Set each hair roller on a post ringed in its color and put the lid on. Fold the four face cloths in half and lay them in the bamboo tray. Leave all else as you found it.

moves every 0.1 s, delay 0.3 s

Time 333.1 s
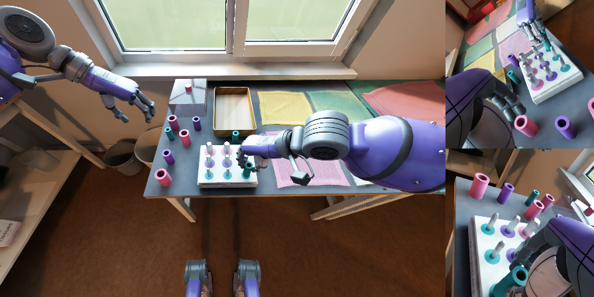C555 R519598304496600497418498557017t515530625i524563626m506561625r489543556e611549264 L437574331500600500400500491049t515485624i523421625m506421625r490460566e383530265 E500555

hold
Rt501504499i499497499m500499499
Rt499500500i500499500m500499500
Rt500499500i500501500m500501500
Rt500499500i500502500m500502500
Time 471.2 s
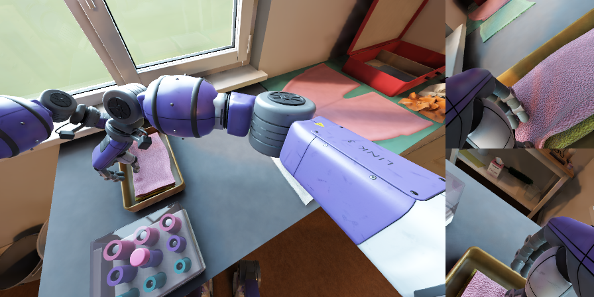C555 R432596298500600500410500456024t515527625i523567625m506566625r490540566e524546297 L413613341501600500410501456024t515473624i524434625m506434625r490460566e385543264 E500555

hold
L500498499
L501493498t500499501
L502487497
L502480496e494488494
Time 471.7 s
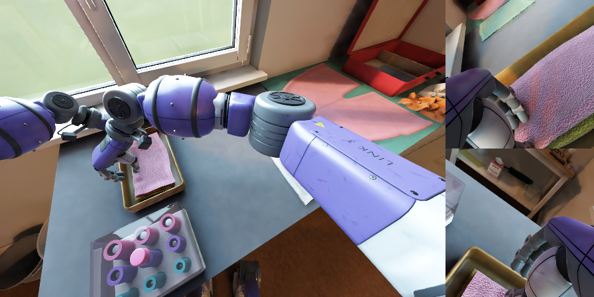C555 R432596298500600500410500456024t515527625i523567625m506566625r490540566e524546297 L413614341501600500410501456024t515473624i524434625m506434625r490460566e385543264 E500555

L501477496e494487495
L502476496t500500499
L502477496
L502478496500499501500
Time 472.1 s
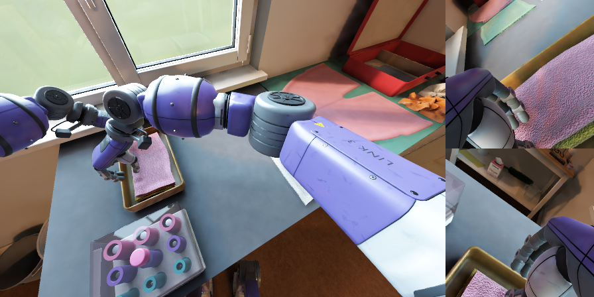C555 R432596298500600500410500456024t515527625i523567625m506566625r490540566e524546297 L414608340500600500410500456023t515472625i524434625m506434625r490460566e383540262 E500555

L501484497
L501489498
hold
hold
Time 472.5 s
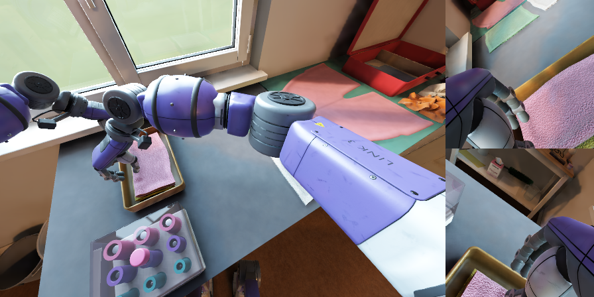C555 R432596298500600500410500456024t515527625i523567625m506566625r490540566e524546297 L414598338500600500411500455023t515472624i524434625m506434625r490460566e381536259 E500555

hold
B500499500
B502496500
B505491500
B508486500
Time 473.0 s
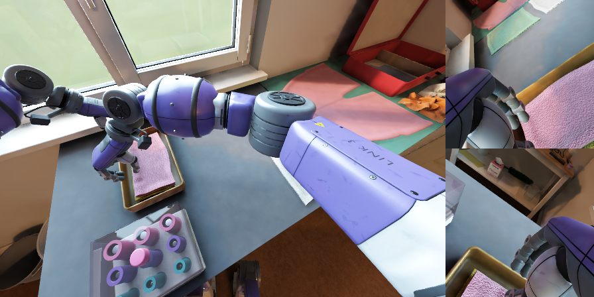C555 R432596298500600500410500456024t515527625i523567625m506566625r490540566e524546297 L415596337500600500411500455023t515472624i524434625m506434625r490460566e380535258 E500555

B510482500
B512478500
B514474500
B516471500
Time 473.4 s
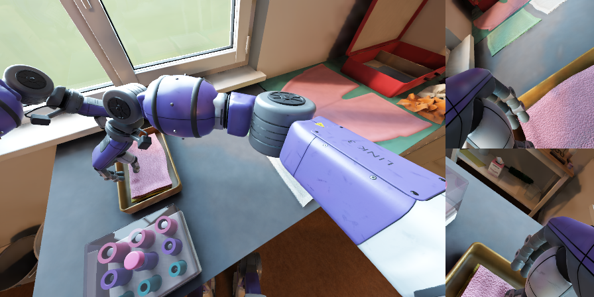C555 R432596298500600500410500456024t515527625i523567625m506566625r490540566e524546297 L415596337500600500411500455023t515472624i524434625m506434625r490460566e380535258 E500555

B517468500
B518466500
L500499500 B519465500
B520464500
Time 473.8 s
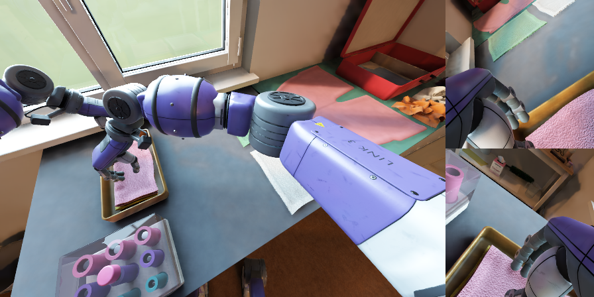C555 R432596298500600500410500456024t515527625i523567625m506566625r490540566e526546298 L415596337500600500411500455023t515472624i524434625m506434625r490460566e382535259 E500555

B521463500
B521463500
B520464500
B519465500
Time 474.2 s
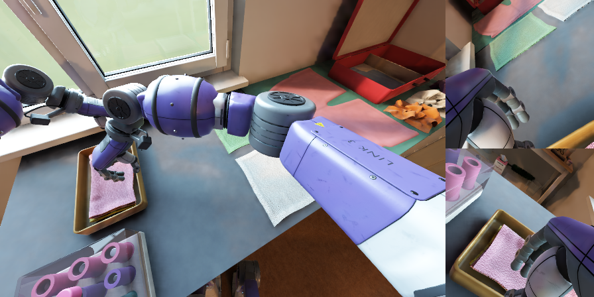C555 R432595298500600500410500456024t515527625i523567625m506566625r490540566e526546299 L415595337500600500411500455023t515472624i524434625m506434625r490460566e382535259 E500555

B517467500
B516469499
B515473499
B513477500
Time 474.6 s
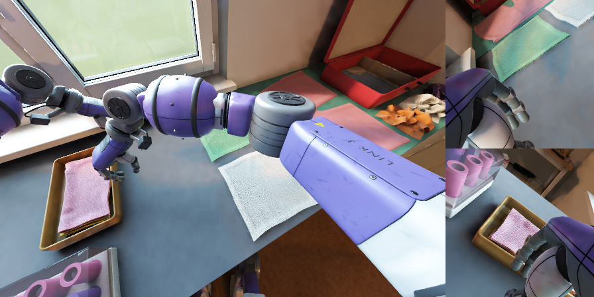C555 R431595298500600500410500456024t515527625i523567625m506566625r490540566e524546297 L415595337499600500411500455023t515472624i524434625m506434625r490460566e380535258 E500555

B511481500
B509484500
B506488500
B504493500
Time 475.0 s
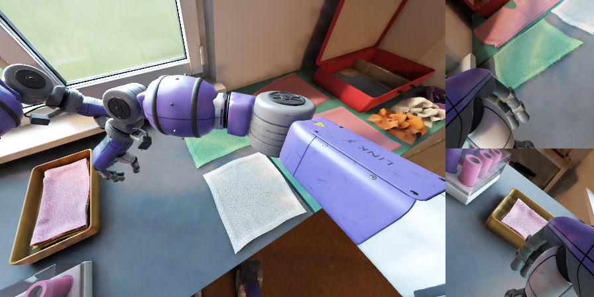C555 R431595298500600500410500456024t515527625i523567625m506566625r490540566e525546298 L414595337499600500411500455023t515472624i524434625m506434625r490460566e381535258 E500555

hold
hold
hold
L500500500
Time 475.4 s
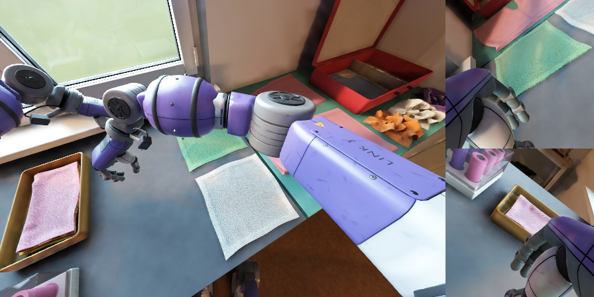C555 R431595298500600500410500456024t515527625i523567625m506566625r490540566e523546297 L414595337499600500411500455023t515472624i524434625m506434625r490460566e380535258 E500555

hold
hold
hold
R504501502t500497500i500503500m500503500 L504501502t500504500i500496500m500496500
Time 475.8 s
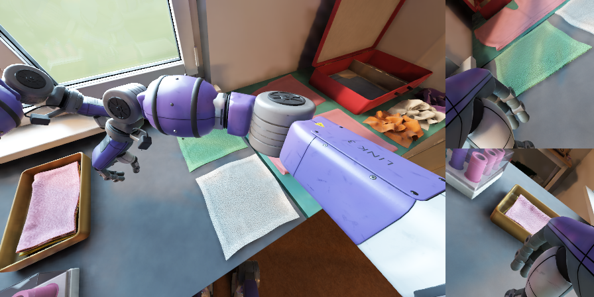C555 R432596298500600500410500456024t515527625i523567625m506566625r490540566e524546297 L415595337500600500411500455023t515472624i524434625m506434625r490460566e380535258 E500555

R509501506t500491500i500508500m500509500 L509501505t500510500i500491500m500491500
R515502510t500486500i500513500m500513500 L515502508t500513500i500487500m500487500
R521503514 L521503512
R528505519 L528505516m500495500
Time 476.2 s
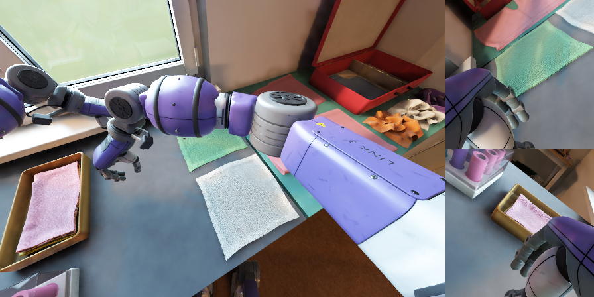C555 R433596299500600500410500456028t515526625i523569625m506568625r490540566e524546298 L416596338500600500411500455028t515475624i524431625m506431625r490460566e380535259 E500555

R533506522m500502500 L533505519i500499500
R535506523 L536506520500501500500
R537506525e529501503 L538506521e520505527
R538506526500501500500e529499502 L540506522e522504528
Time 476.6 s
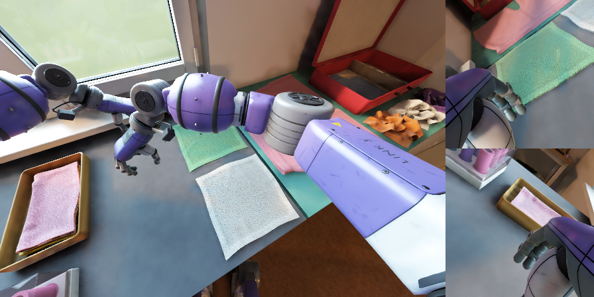C555 R441597305500600500410500456051t515514625i523580625m506580625r490540566e532547299 L424597343500600500411500455050t515486624i524420625m506420625r490460566e384537265 E500555

R537506525 L538506522e524504527
R538506524 L538507521
R538506525 L538506521
R538506525 L539506522500501500500
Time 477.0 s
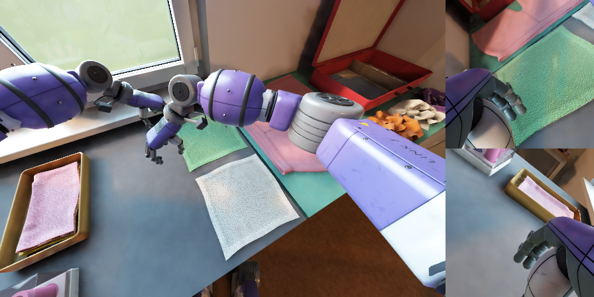C555 R457600315499600500410500456052t515513625i523580625m506580625r490540566e545548300 L441600352500600500410500456051t515486624i524420625m506420625r490460566e393540276 E500555

R538507525 L539506522
R536507524 L537507521
R534508523 L535508519
R527513518e507500499 L527513515501500499500
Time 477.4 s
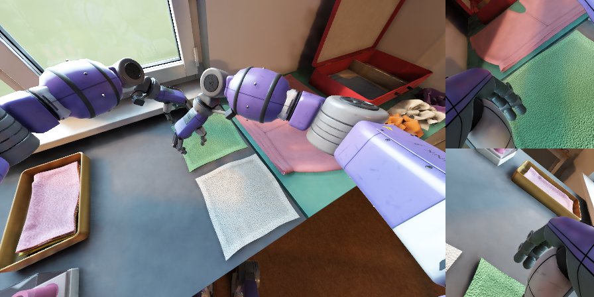C555 R476603327499600500410499456052t515513625i523580625m506580625r490540566e555550299 L460603362500600499410499457051t515486624i524420625m506420625r490460566e406542288 E500555

R519518512 L518518510
R511519507500501500500 L510520506501500499500
R506518503 L505518503e511507502
R503515501500500500500 L503515501e507505499
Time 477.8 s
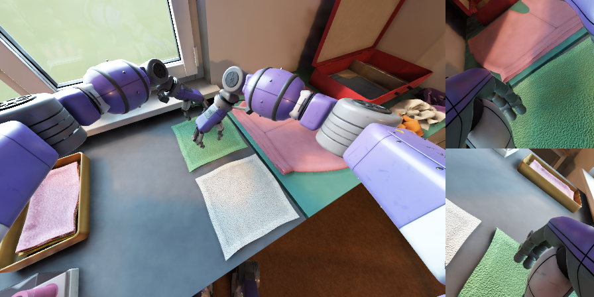C555 R489607336499600500410499456052t515513625i523580625m506580625r490540566e560550298 L473608370501600499410500457051t515486624i524420625m506420625r490460566e421545295 E500555

R501512501 L501511501501500500500e505504500
R500510500 L500509500
R499508500 L500507500
R500506500 L500506500
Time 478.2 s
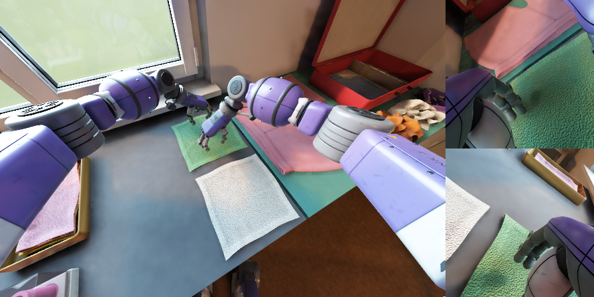C555 R492615337499600500410499457052t515513625i523580625m506580625r490540566e560554297 L476615371501600500410501457051t515486624i524420625m506420625r490460566e427549297 E500555

R500505500 L500506500
hold
hold
Rt500501499
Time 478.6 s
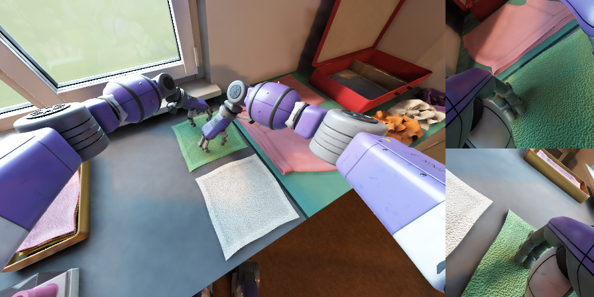C555 R492618337499600500410499457052t515513625i523580625m506580625r490540566e559555297 L476618371501600500410501457051t515486624i524420625m506420625r490460566e428551297 E500555

hold
Rt500503500i500497500m500497500 Lt500497500i500503500m500502500
Rt500506500i500495500m500495500 Lt500495500i500505500m500505500
Li500505500
Rt500505500i500495500m500495500 Lt500495500i500505500m500505500
Rt500505500i500495500m500495500 Lt500495500i500505500m500505500
Rm500495500 Li500506500m500505500
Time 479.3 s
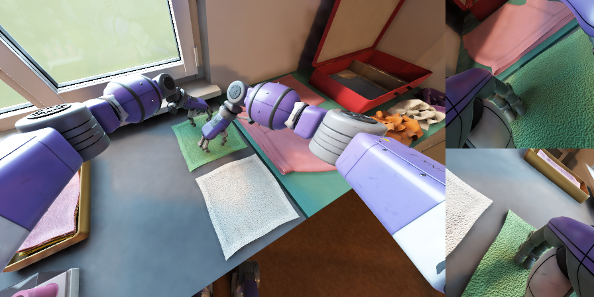C555 R492618337499600500410499457052t515513624i523579625m507579625r490540566e558555297 L476618371501600501410501457050t515487624i524422625m506421625r490460566e429551297 E500555

Rt500505500i500495500m500495500 Lt500499500i500506500m500505500
Rt500505500i500495500m500495500 Li500506500m500505500
Rt500505500i500495500m500495500 Li500507500m500505500
Rt500505500i500495500m500495500 Li500507499m500505500
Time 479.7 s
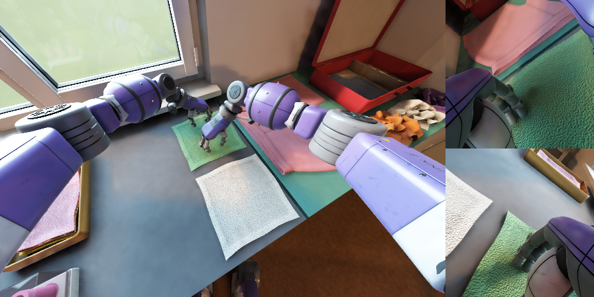C555 R492618338499600500410499457043t515516624i523574625m507574625r490540566e558555297 L476618371501600501410501457044t515486624i524427626m506427625r490460566e429551297 E500555

Rt500506500i500495500m500495500 Li500508499m500505500
Rt500506500i500494500m500494500 Li499507500m500505500
Rt500507500i500494500m500494500 Li499505500m500505500
Rt500507500i500494500m500494500 Li500506500m500506500
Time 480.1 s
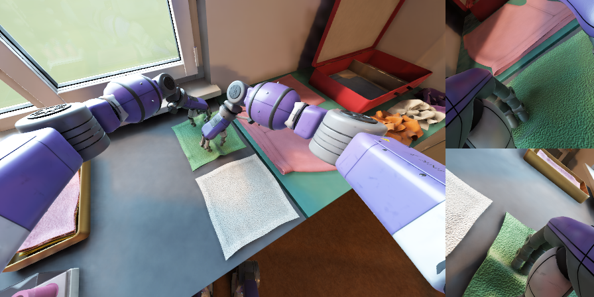C555 R492618338499600500410499457036t515518625i523569625m507570625r490540566e558555297 L476618371501600501410502457040t515487624i524432626m506432625r490460566e429551297 E500555

Rt500508500i500494500m500494500 L499504500500500500500i500508499m500506500
Rt501508499i500493499m500494499 Li500508499m500506499
Rt501509499i500493499m500493499 Li499508499m500506499
Rt501508499i500494499m500494499 Li500506500m500506500
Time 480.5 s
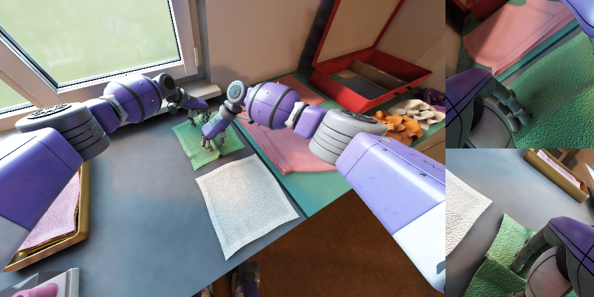C555 R492618338499600500410499457025t514523625i524563626m507563626r490540566e558555297 L476618371501600501410502457033t515487624i524439626m506438626r490460566e429551297 E500555

Ri500495500m500495500 Li500506499m500505500
Rt500507500i500495500m499495500 Li500506498m500505500
Ri500495500m499494500 Lm500506500
Rt500508499i500494499m500494499 L499504499m500506500
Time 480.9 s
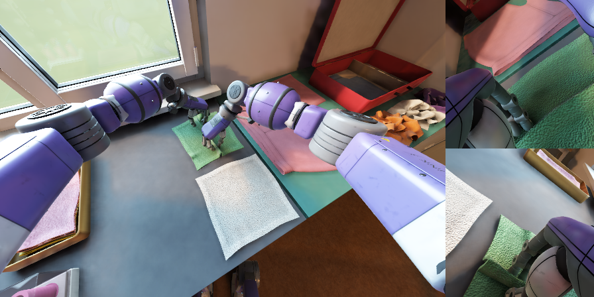C555 R492618338499600500410499457011t515530625i524555625m507556625r490540566e558555297 L476618372502600501410502457026t515487624i524447626m507445625r490460566e429551297 E500555

Rt500504499m500494499 Lt501484498i498503499m499504497r500500499
Rt501512497i498495499m500496498 Lt502472495i497508497m498508494r500500497
Rt502523493i496491497m499491495r500501498 Lt502465491i495512495m498511492
Rt503533487i495486494m498487492r500500497 Li496510495m499510495r500500497
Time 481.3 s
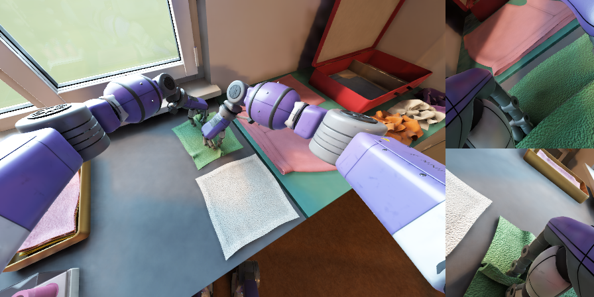C555 R492618338499600500410499457004t515532626i524551626m506552626r490540566e558555297 L476618372502600501410502457020t515487624i524453624m507451626r490460566e429551297 E500555

Rt504534485i495485493m498486491r500500497 Lt502475492m499510495r500500497
Rm497486492r500500497 Lt502474492
Rr500500497 Lr500500497
Ri493488495m498485492r500500497 Lt502473491
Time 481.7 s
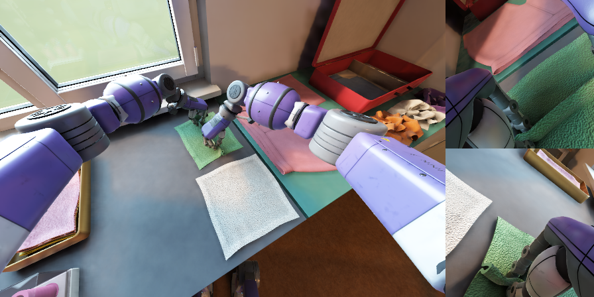C555 R492618338499600500410499457001t515534625i523550626m507551626r490541564e559555297 L476618371501600501410501457001t516472623i524457623m506456622r490460563e429551297 E500555

Rr500501497 Lr500499497
Rr500501497
Ri494486494 Lr500499498
Rr500501498 Lr500499499
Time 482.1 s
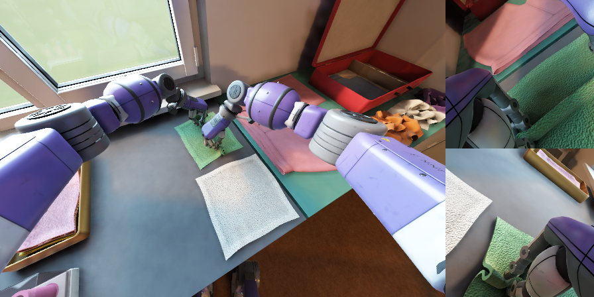C555 R492618338499600500410499457000t515535625i526547625m508551626r490540560e559555297 L476618371501600501410501457000t516471623i524456624m506456623r490460559e429551297 E500555

Lr500499499
Rr500501499 Lr500498499
Rr500501499
hold
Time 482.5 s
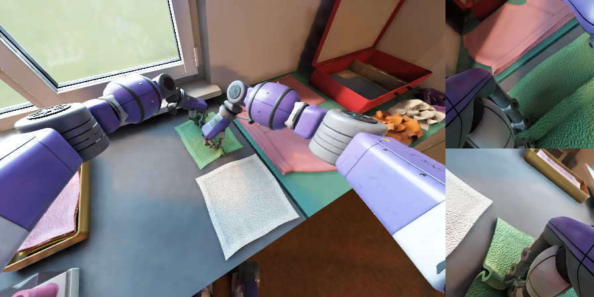C555 R492618337499600500410499457000t514535625i525547625m506550626r490541557e559555297 L476618371501600501410501457000t516471623i524456624m506456623r490459557e429551297 E500555

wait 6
R501499500500499500500 L501499500500499500500
R500495500500498500500 L501495500500498500500
R500491500500497499500t504533486 L501491500500498500500
R499487500500497499500 L500487500499497500500
R499486499500497500500 L500486500499497501500t501474490
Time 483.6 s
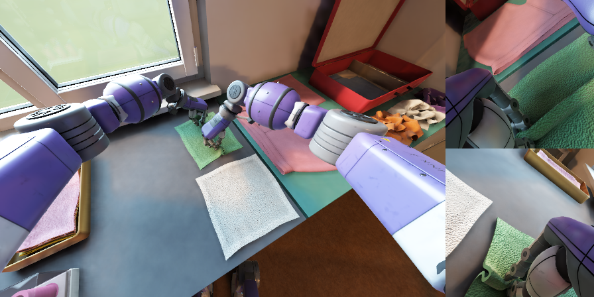C555 R492618337499600500410499456000t514535625i525546624m506550626r490543555e559555297 L476618371501600501410501456000t516470623i524455624m506456623r490457556e428551296 E500555

R499487499500497500500 L500487500500497501500
R500487499 L501488500
R499487499 L501487500
R500487498 L501486499
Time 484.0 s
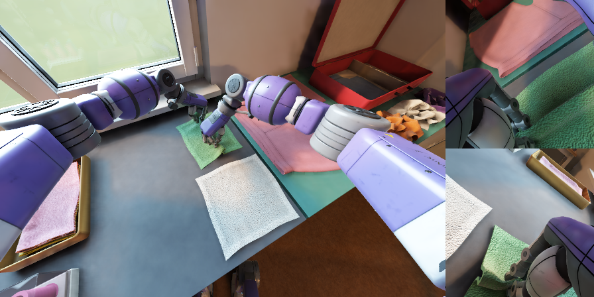C555 R492613337500600500412500452000t514535625i525546624m506550626r490543555e559553298 L476613371500600500412500452000t517470623i525455624m506456623r490457556e425548296 E500555

R500486498 L502486498
R500483497e507490502 L502484498499501500500
R500480496500501500500 L502481498
R501479496500502500500 L503479497500502500500e495487501
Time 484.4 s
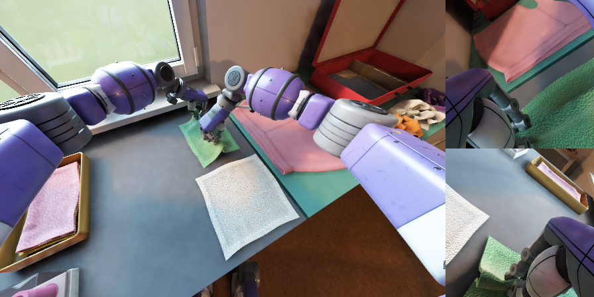C555 R491607336500600500413500451000t514535625i525547624m506550626r490543555e560550298 L476607371500600500413500451000t517470623i525455624m506456623r490457556e423545296 E500555

R500480495499502500500 L502480496e494487500
R499481492499502500500 L500481493500502500500e490489497
R498482489 L499482489
R497484486500501500500 L499485486499501500500
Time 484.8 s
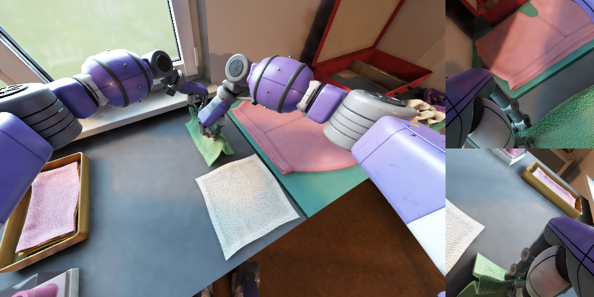C555 R492598335500600501412500452000t514535625i525547624m506550626r490543555e563546299 L477599370500600500412500453000t517470623i525455624m506456623r490457556e421541297 E500555

R496486485 L498486486
R497490487 L498490488500501500500
R498493491 L498492491
R499496496
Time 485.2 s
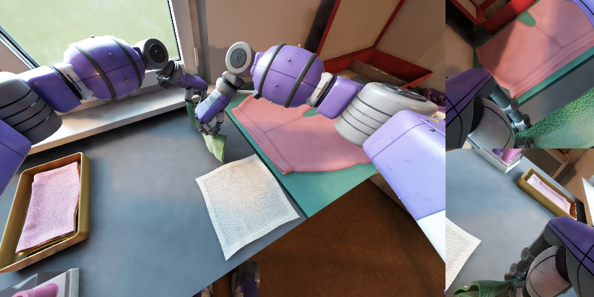C555 R491590330500600500411500454000t514535625i525546624m506550626r490543555e567543299 L477591365500600500411500454000t517470623i525455624m506456623r490457556e415536295 E500555

L500499499
L500500500
hold
R500500499500501500500
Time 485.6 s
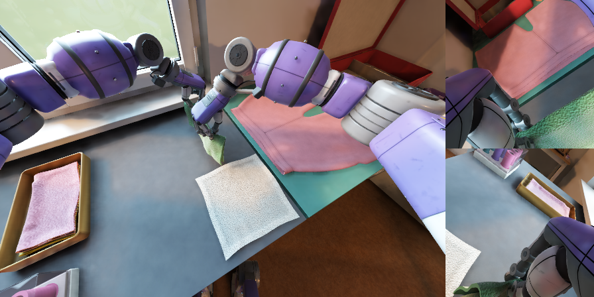C555 R490587326500600500411500455000t514535625i525546624m506550626r490543555e569542299 L476588362500600500411500455000t517470623i525455624m506456623r490457556e411535293 E500555

hold
B500501500
B498503500
B496507500
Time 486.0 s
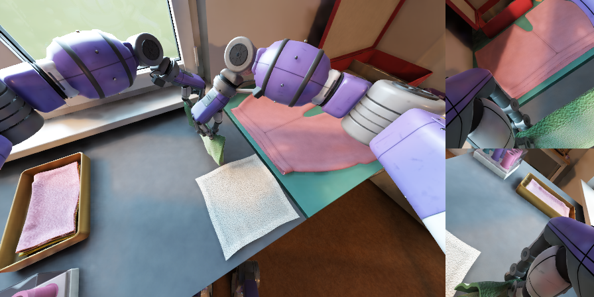C555 R490587326500600500411500455000t514535625i525546624m506550626r490543555e569542299 L476588362500600500411500455000t517470623i525455624m506456623r490457556e411535293 E500555

B493512500
B491518500
B489522500
B487525499
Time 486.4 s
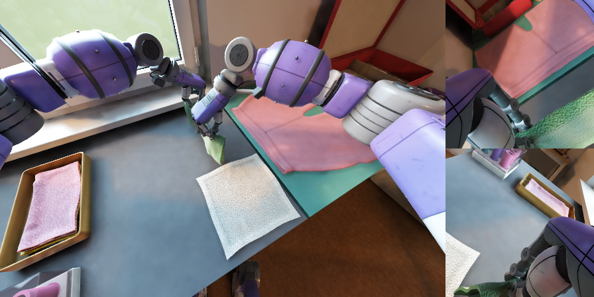C555 R490587326500600500410500455000t514535625i525546624m506550626r490543555e569542298 L476588362500600500411500455000t517470623i525455624m506456623r490457556e411535293 E500555

B485527499
R500500500 B483531499
B482533500
B481535500
